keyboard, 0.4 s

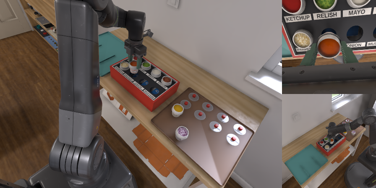R 3 532 648, 0 100 0, 69 0 -72, 52. Base. Camera 689, 5 77 64, 100 -7 0

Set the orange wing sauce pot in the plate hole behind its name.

> f9 s1 x10
